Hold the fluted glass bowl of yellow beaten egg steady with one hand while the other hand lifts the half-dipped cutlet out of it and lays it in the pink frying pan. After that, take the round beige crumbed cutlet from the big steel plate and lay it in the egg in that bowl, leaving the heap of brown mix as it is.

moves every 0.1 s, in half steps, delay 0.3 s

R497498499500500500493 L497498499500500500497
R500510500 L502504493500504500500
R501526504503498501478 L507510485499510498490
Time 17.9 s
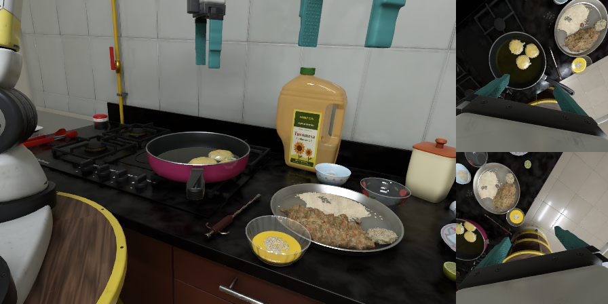C520 R533499340500600500533500406110e454441301 L489511430500600500533500406110e407438396

R506550504508494504500 L516520473499518496500
R509572507510492503482 L522530460498526494482
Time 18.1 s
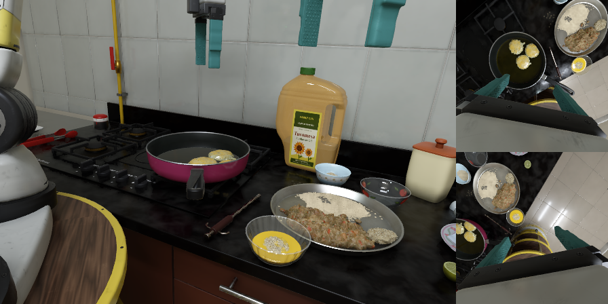C520 R533500340500600500533500406110e454441301 L489512429500600500532500405110e408438396

R512588509510492505500 L527538452497530492500
R513596512510490505483 L531542449497534492491
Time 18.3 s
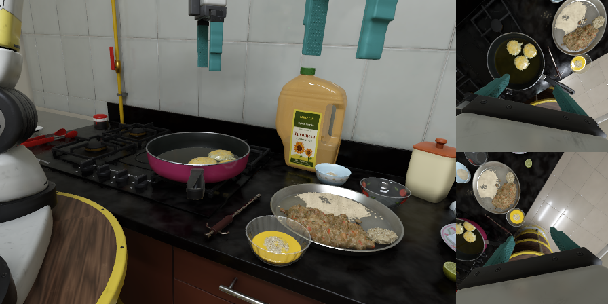C520 R534507341498600503536504407078e455441301 L492515426501600499523499403092e408438396

R513600512512490504500 L532542446497536492500
R513600512513490506483 L532542446497536492492
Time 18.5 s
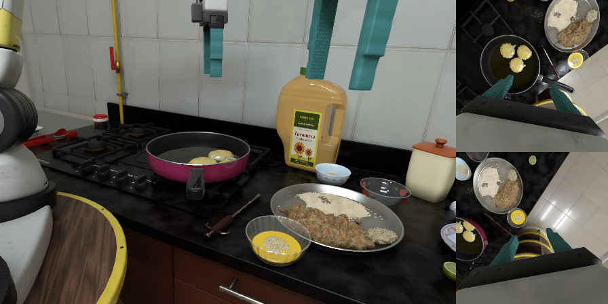C520 R535514342496600506538507408071e457442301 L494518422503600498515498401092e409438395

R512598511513490506500 L532542446499536490500
R513598512512490504483 L532544446499536490492
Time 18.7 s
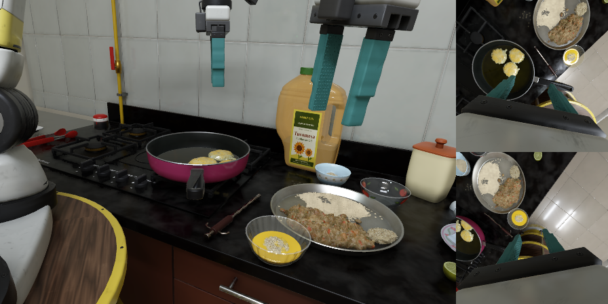C520 R537526344494599510541511410053e461443302 L498523416505600497501497400083e410439395

R509598514512492504500 L530542447497534492500
R507598514512492504500 L532542446497534492492
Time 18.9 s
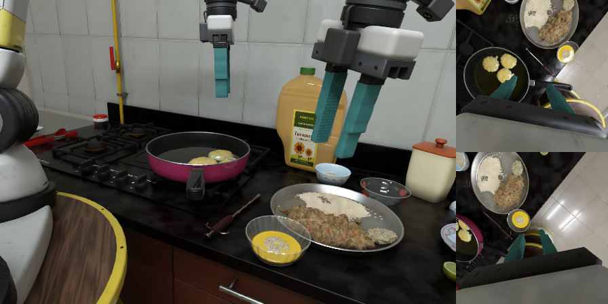C520 R538537345491599514544517412036e466445302 L502528410508600495487496401075e412439395

R500596517512490504500 L532542446497536492500
R495592521512490504500 L530542447497536492496
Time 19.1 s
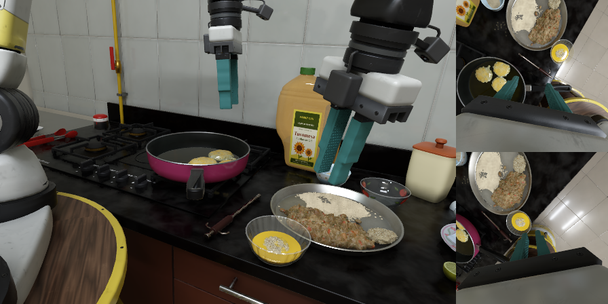C520 R540548347488598518547521414019e472448303 L505532405510599493474496403067e415439395

R490578520510492505500 L530542447497536491500
R489558517508494504500 L532542446497536491500
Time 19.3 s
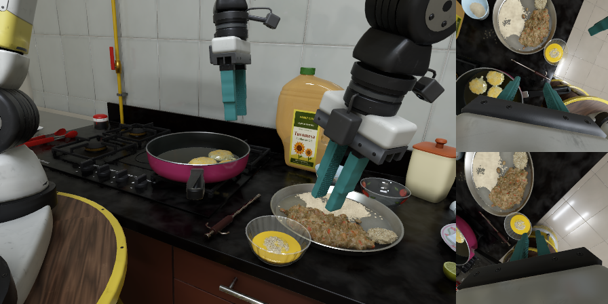C520 R540561349485596523550527418019e477452304 L510538397512599490458496409055e418440396

R491532510 L531542444497534492500
R496512501502498499500 L530542447497534492500
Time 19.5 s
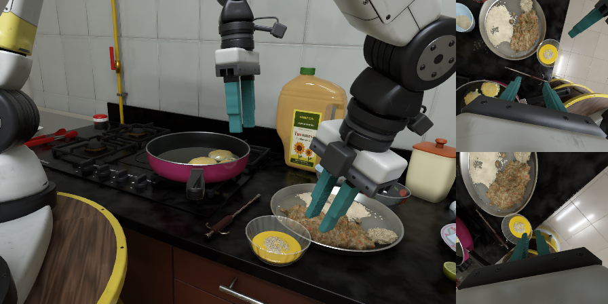C520 R539568351483595525552530420019e482455304 L512542393513598488449496414055e422441396

R498500501 L530540447497536492500
L529540449497534492500
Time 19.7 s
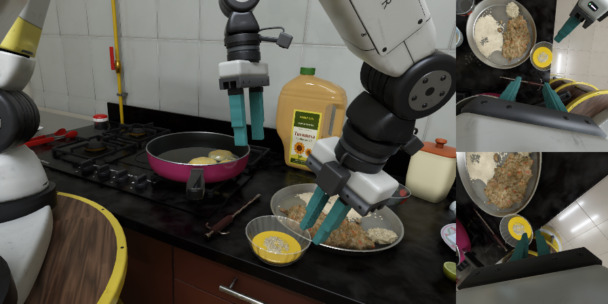C520 R539572352482595527552532421019e485457304 L516547387514598485438497422055e427442397

L525534457497528492500
R497498499 L516524469498522494500
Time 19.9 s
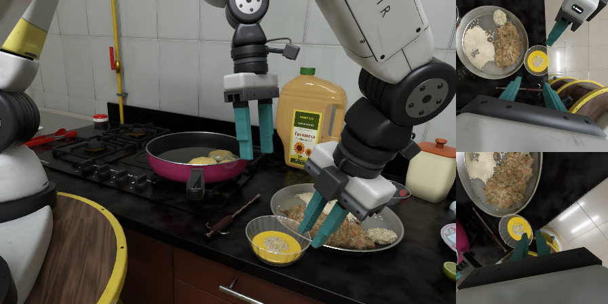C520 R539572352482595527553532422019e485457304 L520553380514597482425498433055e432444397

L508514482499512496500
L502504493499504498500
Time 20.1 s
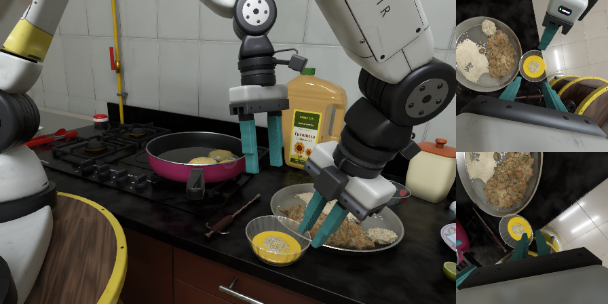C520 R539572352482595527553532422019e485457304 L523556376514597480420499440055e436446398

hold
L497498499
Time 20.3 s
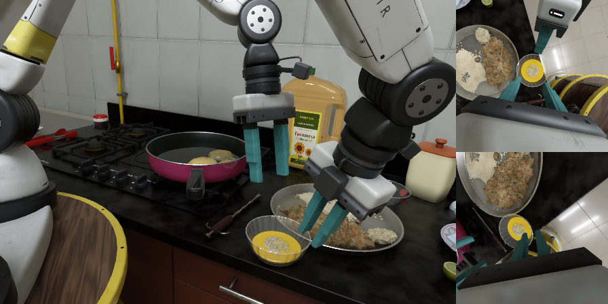C520 R539572352482595527553532422019e485457304 L524558374514597479417500444055e438447398

hold
hold
hold
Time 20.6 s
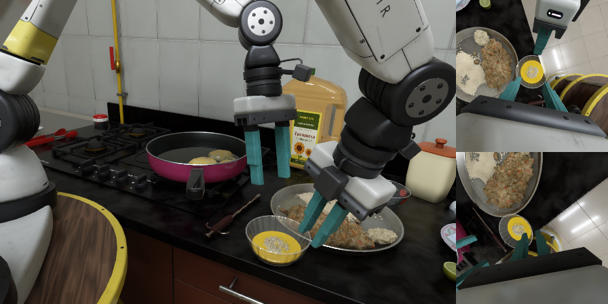C520 R539572352482595527553532422019e485457304 L524558374514597479417500444055e438447398

R496498499 L496498501
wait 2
R498498501
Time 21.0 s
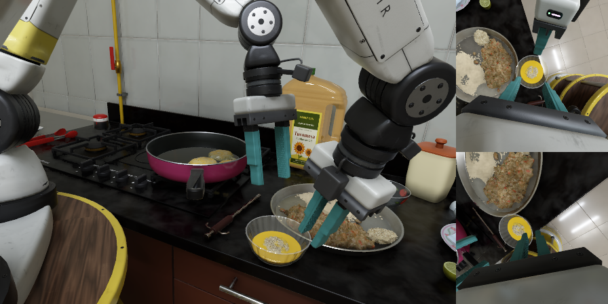C520 R538572352482595527553532422019e485457304 L524558374514597479417500444055e438447398

hold
R498502501
R496516506
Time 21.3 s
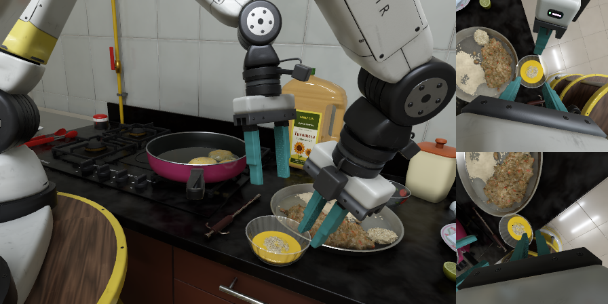C520 R538572352482595527553532422019e484457304 L524558374514597479417500444055e438447398

R491532512500500500497
R490542514
R489542512
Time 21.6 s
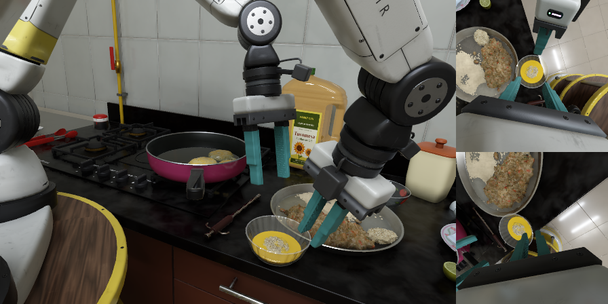C520 R538574353482595527553532422019e485457304 L524558374514597479417500444055e438447398

R491534512
R493526509
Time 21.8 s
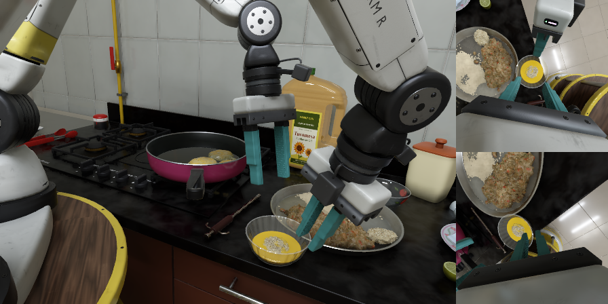C520 R537578354481595527553532422019e487459306 L524558374514597479417500444055e438447398

R495514504
hold
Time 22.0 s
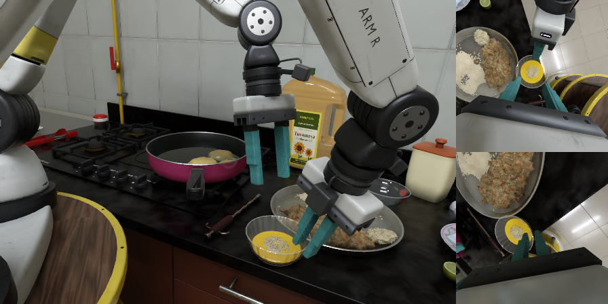C520 R537582355482595527553532422016e489461306 L524558374514597479417500444055e438447398

hold
R498498501500500500497
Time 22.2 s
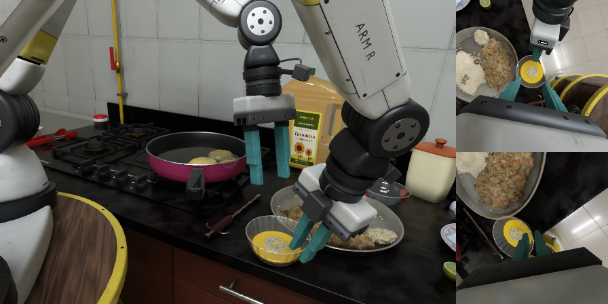C520 R536584356482595527553532422016e490461307 L524558374514597479417500444055e438447398

hold
hold
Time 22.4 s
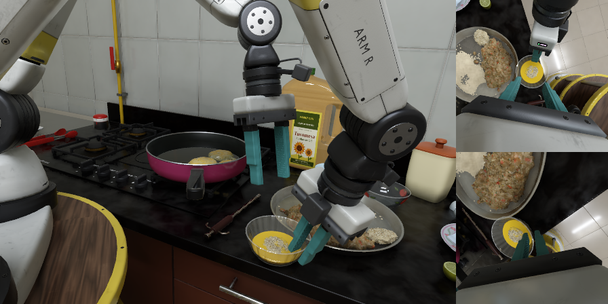C520 R536584356482595527553532422016e490461307 L524558374514597479417500444055e438447398

hold
R497498499500500500497
hold
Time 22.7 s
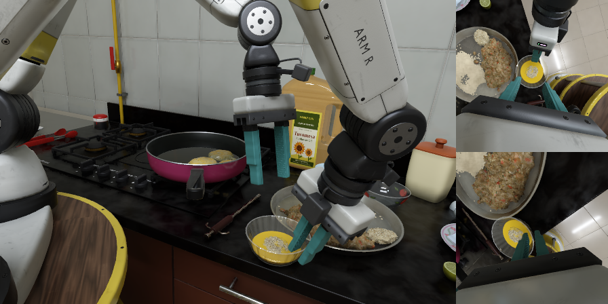C520 R536584356482595527553532422013e490461307 L524558374514597479417500444055e438447398

R497498499500500500497
hold
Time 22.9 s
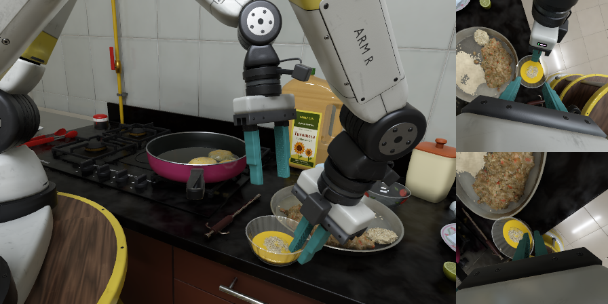C520 R536584356482595527553532422010e490461307 L524558374514597479417500444055e438447398

R500500500500500500497
hold
